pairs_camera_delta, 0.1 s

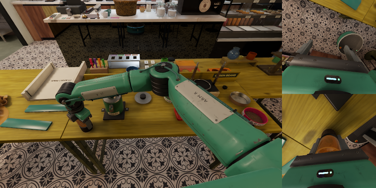R -284 150 617, -1 72 69, 84 38 -39, 57. L -615 119 311, 0 72 70, 99 -12 12, 110. Base. Head -10 44. Camera 577, 0 -72 -70

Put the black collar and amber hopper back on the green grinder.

R: position x=+0 y=-5 z=-5 rotation rx=-0.1 ry=+0.1 rz=-0.1 grip=-6 | L: position x=+0 y=+0 z=+0 rotation rx=+0.0 ry=+0.0 rz=+0.0 | base forward=+0 left=+0 turn_left=+0.0 | head pan=+0.1 tilt=+0.0
